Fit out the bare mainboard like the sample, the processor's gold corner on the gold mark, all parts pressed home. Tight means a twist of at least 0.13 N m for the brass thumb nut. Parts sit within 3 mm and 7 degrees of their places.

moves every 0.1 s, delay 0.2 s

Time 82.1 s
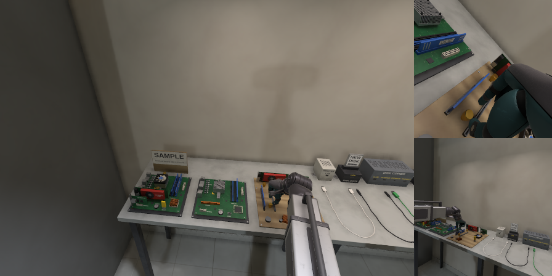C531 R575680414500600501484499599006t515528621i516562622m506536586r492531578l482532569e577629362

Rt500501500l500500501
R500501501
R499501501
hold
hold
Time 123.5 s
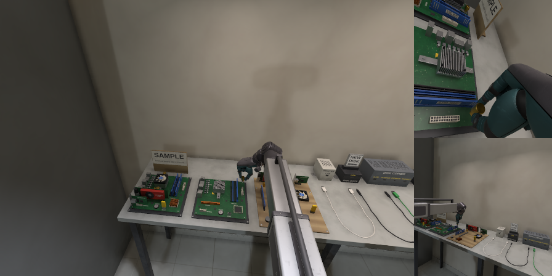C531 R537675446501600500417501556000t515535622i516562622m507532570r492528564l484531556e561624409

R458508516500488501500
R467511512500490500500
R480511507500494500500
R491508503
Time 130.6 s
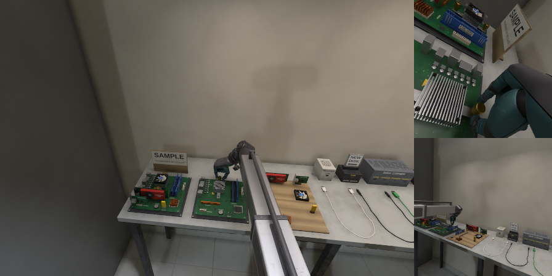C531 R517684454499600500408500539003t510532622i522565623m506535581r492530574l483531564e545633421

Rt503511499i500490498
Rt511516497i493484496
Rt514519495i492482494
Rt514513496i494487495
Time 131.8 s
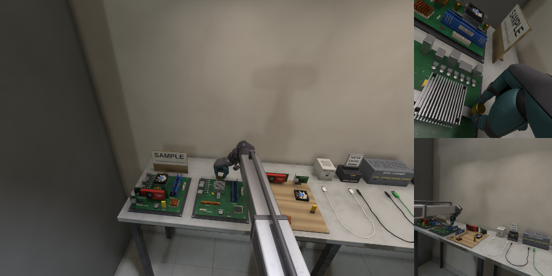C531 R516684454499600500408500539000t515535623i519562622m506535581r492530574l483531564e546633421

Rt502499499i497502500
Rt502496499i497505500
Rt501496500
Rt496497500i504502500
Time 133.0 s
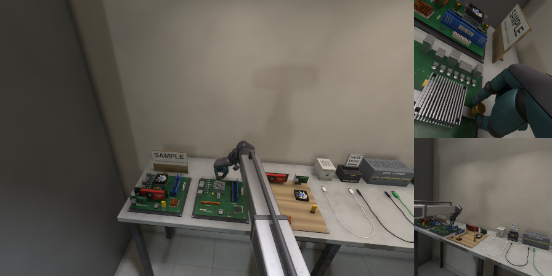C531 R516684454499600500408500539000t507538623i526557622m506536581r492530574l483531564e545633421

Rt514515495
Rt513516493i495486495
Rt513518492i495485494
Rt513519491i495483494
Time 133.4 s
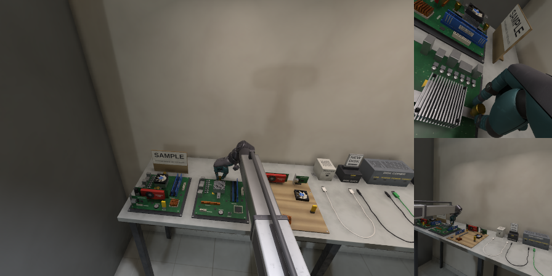C531 R516684454500600500408500539000t510536623i524559622m506535581r492530574l483531564e545633421

hold
Rt510520491
R501500500
Rt503500499i495502500
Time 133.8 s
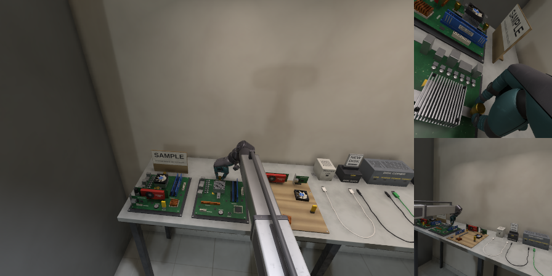C531 R516684454499600500408499539000t515535623i521560622m506535581r492530574l483531564e545633421

Rt503497499i495505500
Rt502496499i496506500
Rt498497500i501503500
Rt492500500i507500500
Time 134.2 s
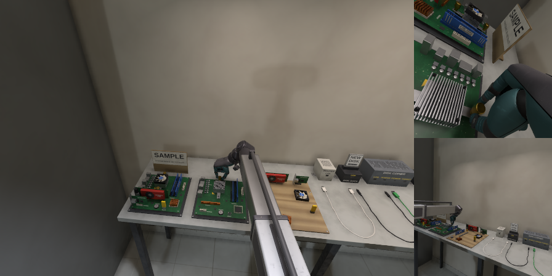C531 R517684454499600500408500539004t517531622i516566623m506535581r492530574l483531564e546633421

Rt487504500i511497500
Rt488506500i511494500
Rt495508499i506493499
Rt505512498i498488497
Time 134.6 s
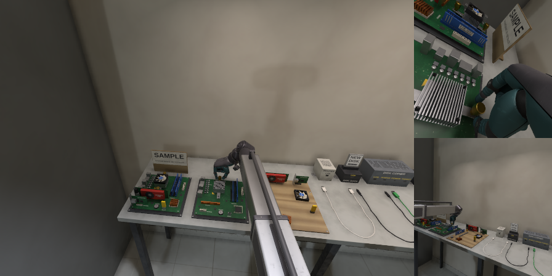C531 R516684454499600500408500539000t505534622i527563623m506535581r492530574l483531564e545633421

Rt512517496i493483495
Rt513518495i492482494
Rt514513496i494487495
Ri494487495
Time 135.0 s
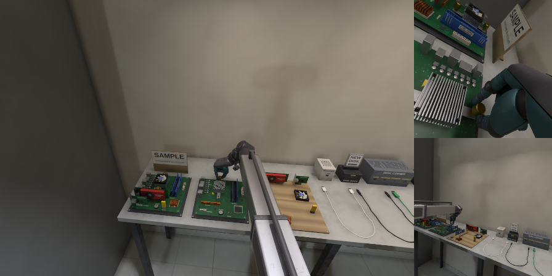C531 R516684454499600500408500539000t507538623i526556622m506536581r492530574l483531564e545633421

Rt514515494
Rt514517493i495485495
Rt513518492
Rt511519491i496481493
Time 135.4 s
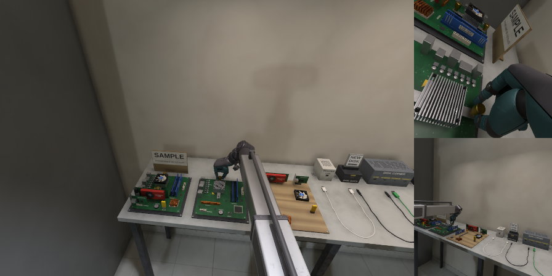C531 R517684454499600500408500539000t511536623i524560622m506535581r492530574l483531564e546633421

hold
Rt509521490
hold
Rt501498499i497502500
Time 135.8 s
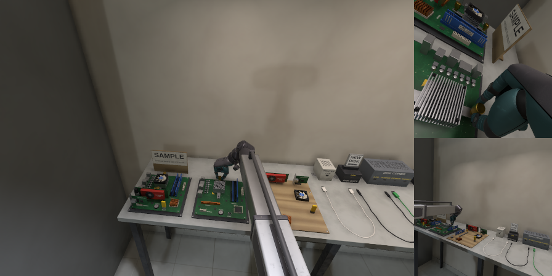C531 R516684454499600500408500539000t516535623i518562622m506535581r492530574l483531564e546633422

Rt500495499i497505500
Rt499496500i499504500
Rt494498500i505502500
Rt489502500i510499500
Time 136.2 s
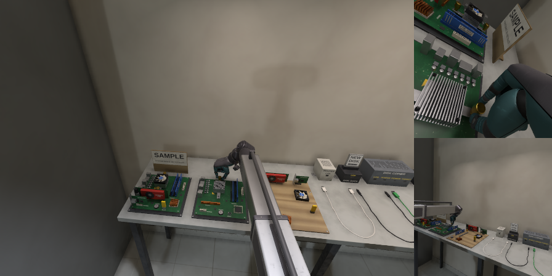C531 R517684454499600500408500539004t517531622i516566622m506535581r492530574l483531564e546633421

Rt487505500i512495500
Rt492507500i508494500
Rt501510499i501490498
Rt509515497i494485496
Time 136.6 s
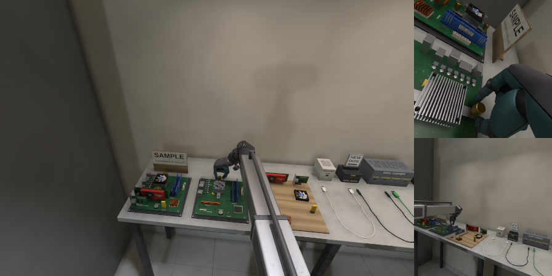C531 R516684454499600500408500539000t504535622i528562623m506535581r492530574l483531564e545633421

Rt513519495i492482494
Rt514513497i494487496
Rt514514496
Rt515515494i496487495
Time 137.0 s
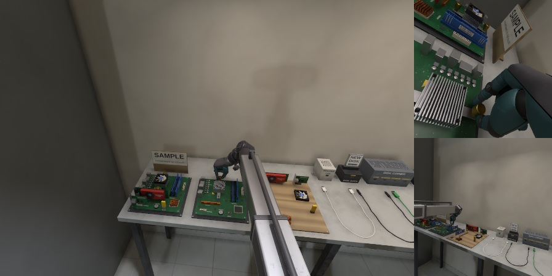C531 R516684454499600500408500539000t507537623i525557622m506536581r492530574l483531564e545633421

Rt514517493i495486495
Rt513518492i495484494
Rt511519491
hold
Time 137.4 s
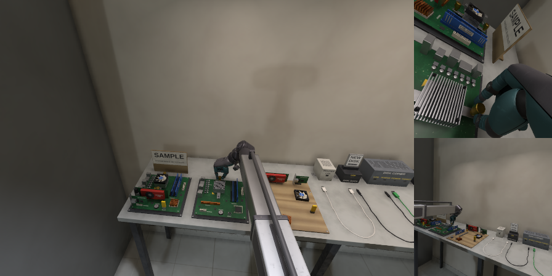C531 R516684454499600500408500539000t513536623i521561623m506535581r492530574l483531564e545633422

Ri498480493
Rt508521490i499480493
Rt502499499i497501500
Rt500496499i500504500
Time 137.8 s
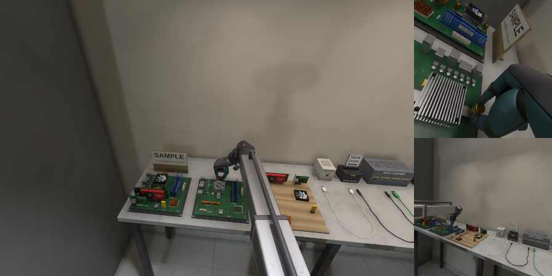C531 R516684454499600500408500539000t518535623i516562622m506535581r492530574l483531564e545633421

Rt499496499i499504500
Rt495497500i503503500
Rt490500500i508500500
Rt487504500i512496500
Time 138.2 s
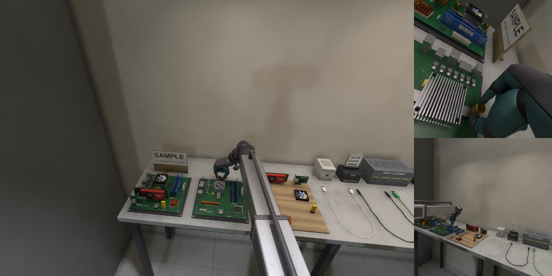C531 R516684454499600500408500539004t516531622i516566622m506535581r492530574l483531564e545633421

Rt489506500i511494500
Rt497509499i504492499
Rt506513498i496487497
Rt513518495i492483494
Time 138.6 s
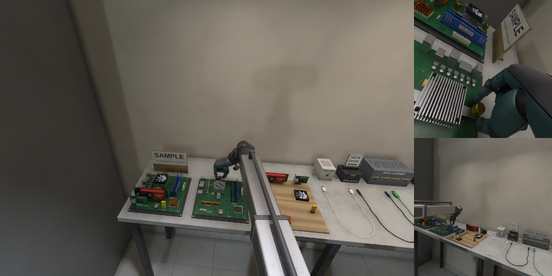C531 R516684454499600500408500539000t504537622i529559622m506535581r492530574l483531564e545633421

Rt515513497i493486495
Ri495487496
Rt514514495
Rt513516494i496485495
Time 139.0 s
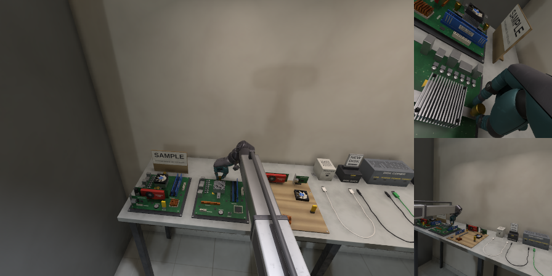C531 R516684454499600500408500539000t509537623i525559622m506536581r492530574l483531564e545633422

Rt512517492i494484494
Rt512518492i494483494
Rt512519491
hold
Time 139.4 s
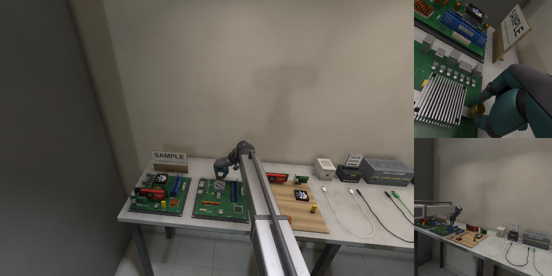C531 R516684454499600500408500539000t513535623i519561622m506535581r492530574l483531564e545633421

Rt508521490
Rt501501499i499501500
Rt500498499i499504500
Rt500496499i499505500
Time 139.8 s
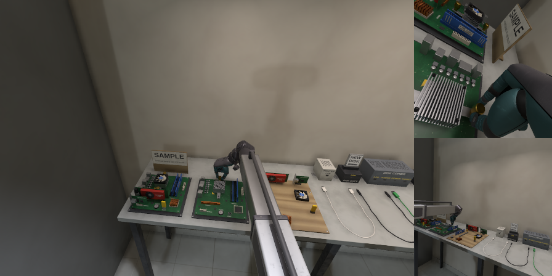C531 R516684454499600500408500539000t518534623i516562622m506535581r492530574l483531564e545633421

Rt498497500i501503500
Rt493499500i506501500
Rt488503500i511498500
Rt488506500i512495500
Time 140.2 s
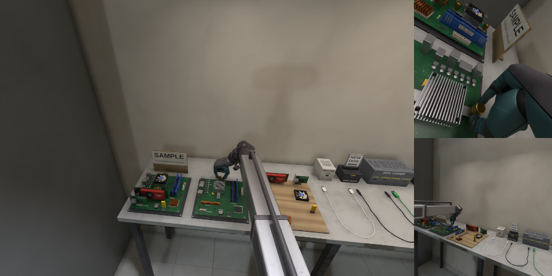C531 R517684454499600500408500539005t515531622i518566622m506535581r492530574l483531564e545633421

Rt493507500i507493500
Rt502511498i499489498
Rt510516496i493484495
Rt513519495i492482494
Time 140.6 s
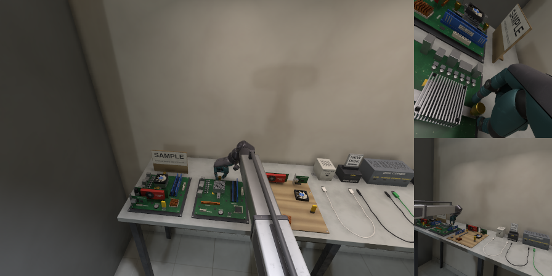C531 R516684454499600500408500539000t504537622i528558622m506535581r492530574l483531564e545633421

Rt514513497i494487496
Rt514513496
Rt514515494
Rt514517493i496485495
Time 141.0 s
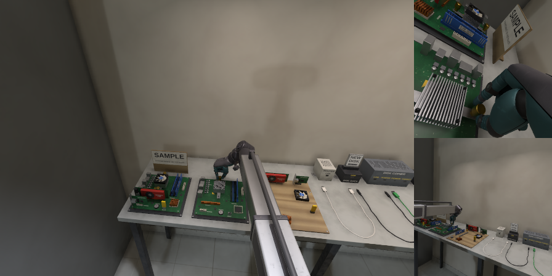C531 R516684454499600500408500539000t508536623i524558622m506535581r492530574l483531564e545633422

Rt513518492i496484494
Rt512519491
Rt511520491
Ri499480493
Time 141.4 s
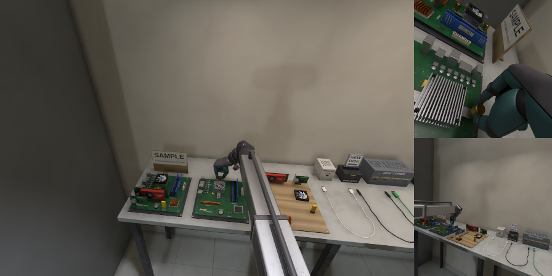C531 R517684454499600500408500539000t513536623i521561622m506535581r492530574l483531564e546633421

Ri499480493
Rt504498500i495502500
Rt504495500i495505500
Rt502496499i498504500
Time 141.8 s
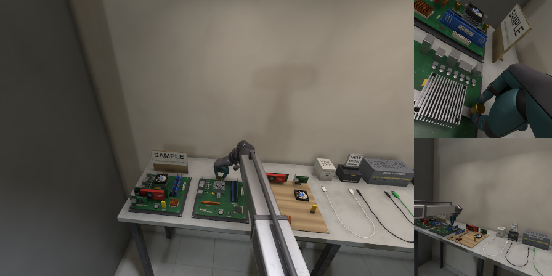C531 R516684454499600500408499539000t515535623i518562622m506535581r492530574l483531564e546633421

Rt496498499i504502499
Rt490501500i510499500
Rt487505500i512496500
Rt490507500i509494500
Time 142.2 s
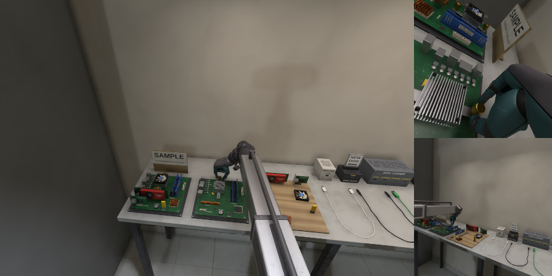C531 R516684454499600500408500539003t510532622i523565622m506535581r492530574l483531564e545633421

Rt499509499i502491499
Rt508514497i495486496
Rt513518495i492482494
R501500500t514513497i493487496
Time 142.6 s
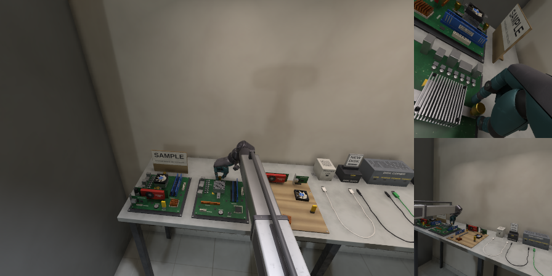C531 R516684454499600500408500539000t506538622i528557622m506535581r492530574l483531564e545633421

Rt514513496
Rt514515495i495487495
Rt514516493i496486495
Rt513518492i496484494
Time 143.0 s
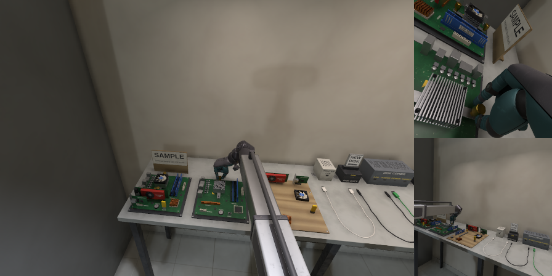C531 R517684454500600500408500539000t510536623i524559622m506535581r492530574l483531564e545633421

Ri496482494
Rt509519491
Rt508520490i499480493
hold
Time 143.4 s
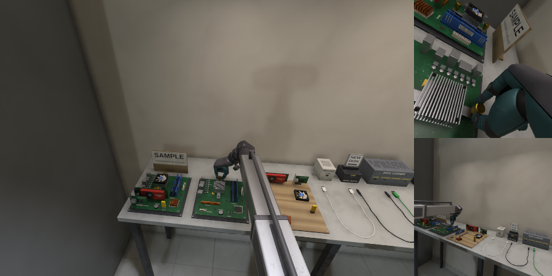C531 R516684454499600500408500539000t515535623i519561622m506535581r492530574l483531564e545633421

Rt502500499i497501500
Rt501497500i497504500
Rt501496500i498504500
Rt498497500i502503500
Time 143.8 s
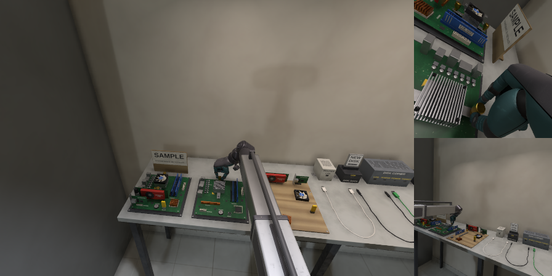C531 R516684454499600500408500539001t517533622i516564623m506535581r492530574l483531564e546633421

Rt492499500i508500500
Rt487503500i511497500
Rt488506500i511494500
Rt495508499i505493499
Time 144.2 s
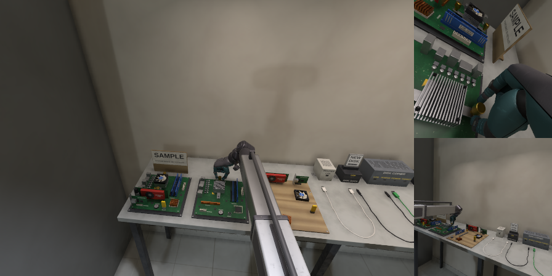C531 R517684454499600500408500539002t507533622i525564623m506535581r492530574l483531564e545633421

Rt505512498i498488498
Rt512517496i493483495
Rt513518495i493482494
Rt514513496i494487495
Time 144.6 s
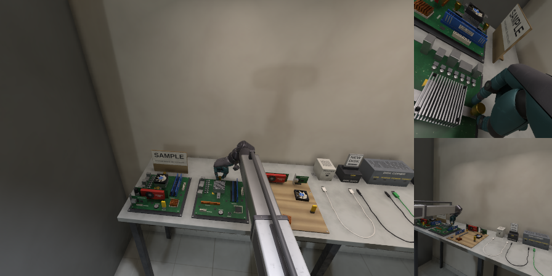C531 R516684454499600500408500539000t507538622i527557622m506536581r492530574l483531564e545633421

Rt514514495
Rt514515494i493487495
Rt514517493
Rt514518492i495485494
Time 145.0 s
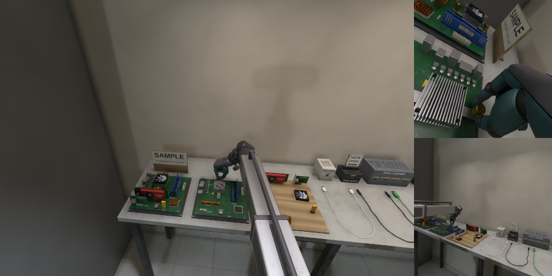C531 R516684454499600500408500539000t509536623i525558622m506535581r492530574l483531564e545633421

Rt513519491
Ri496482493
Rt509520491
Ri498480493
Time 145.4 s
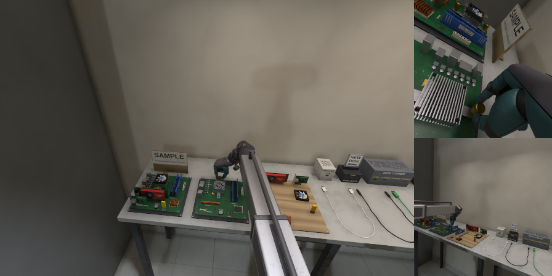C531 R517684454499600500408500539000t514536622i521561622m506535581r492530574l483531564e546633421

Rt502498499i495502500
Rt502495499i497505500
Rt499496499i500504500
Rt494498500i505502500
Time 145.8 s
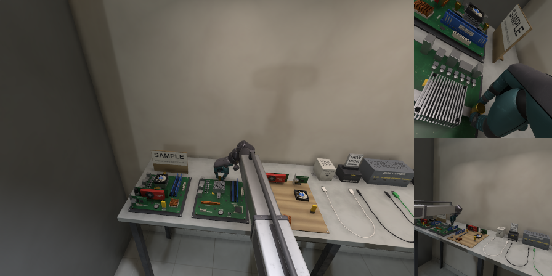C531 R517684454499600500408500539002t517532622i515565623m506535581r492530574l483531564e546633421

Rt489502500i510498499
Rt487505500i512495500
Rt491507500i508494500
Rt501510499i501491498
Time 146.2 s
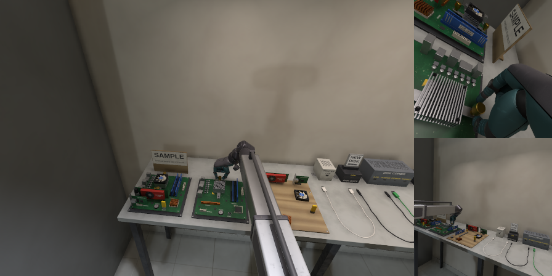C531 R517684454499600500408500539000t505534622i527563623m506535581r492530574l483531564e545633421

Rt509515497i494485496
Rt513519495i492482494
Rt514513497i494487496
Rt514513496
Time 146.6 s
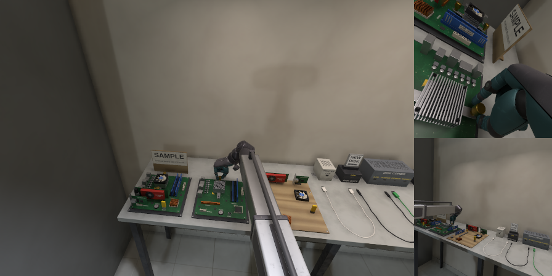C531 R516684454499600500408500539000t506538622i525557622m506536581r492530574l483531564e545633421

Rt514515495
Rt514516493i496486495
Rt513518492i495484494
Rt513519492
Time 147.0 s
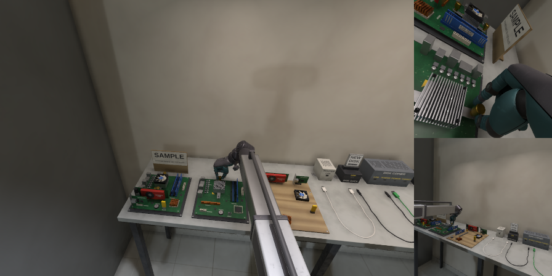C531 R516684454500600500408500539000t510536623i524559622m506535581r492530574l483531564e545633421

Rt511519491
Rt509520490
hold
Rt503499500i497501500
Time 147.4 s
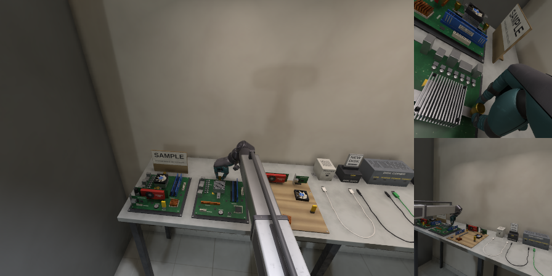C531 R516684454499600500408500539000t515535623i519562622m506535581r492530574l483531564e546633421

Rt502496500i496504500
Rt501496500i497504500
Rt497497500i503503500
Rt491500500i509500500
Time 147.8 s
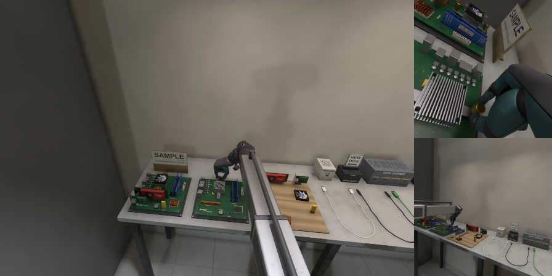C531 R517684454499600500408500539003t517532622i515565623m506535581r492530574l483531564e546633421

Rt487504499i512496499
Rt488506499i510494499
Rt497508499i504492499
Rt507513498i497487497
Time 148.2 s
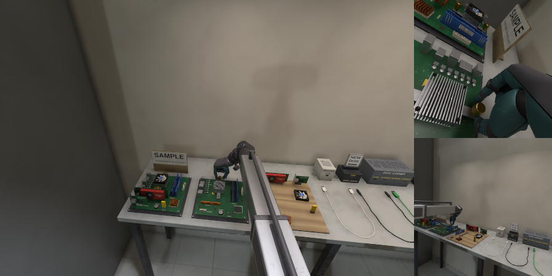C531 R517684454499600500408500539000t504534622i528562622m506535581r492530574l483531564e546633421

Rt513518496i492483495
Rt515513497
hold
Rt514514495i495487495
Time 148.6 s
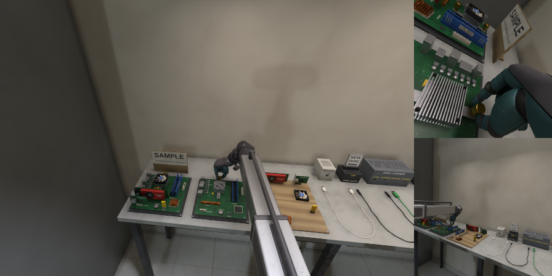C531 R516684454499600500408500539000t507538623i525557622m506536581r492530574l483531564e545633421

Rt513516494
Rt513517493i495485495
Rt513519491i496484494
Rt512520491i497483494
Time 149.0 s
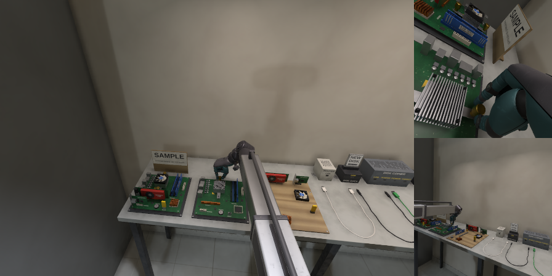C531 R516684454499600500408500539000t510535623i522559622m506535581r492530574l483531564e545633421

hold
Rt507521491
Rt500500499i499500500
Rt499497499i499503500
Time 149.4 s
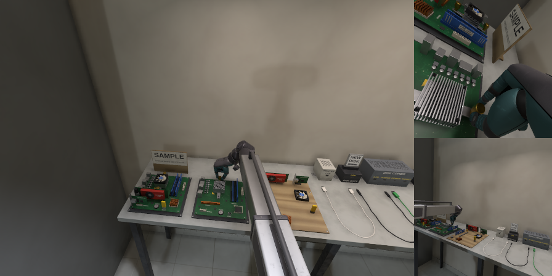C531 R516684454499600500408500539000t518535623i516562622m506535581r492530574l483531564e545633421

Rt499496499i499504500
Rt497497500i501503500
Rt493499500i507501500
Rt488503500i511498500
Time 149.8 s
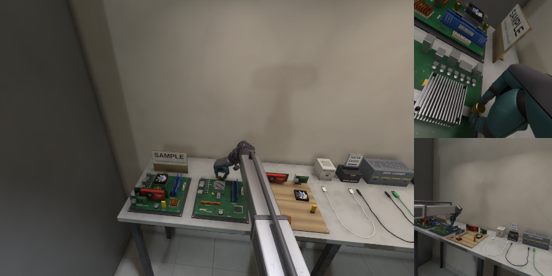C531 R517684454499600500408500539004t516531622i516566623m506535581r492530574l483531564e546633421

Rt487506500i512495500
Rt493507499i507493499
Rt502511499i499489498
Rt511516496i493484495
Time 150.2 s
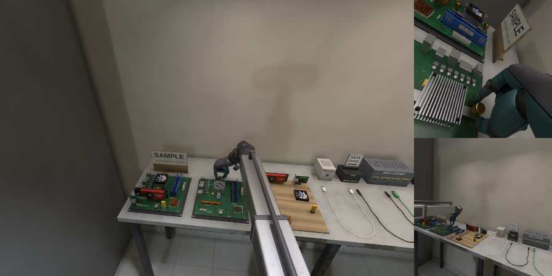C531 R516684454499600500408500539000t504536622i529560622m506535581r492530574l483531564e546633421

Rt513518495i492482494
Rt514513497i494487496
Rt514513496
Rt514515494
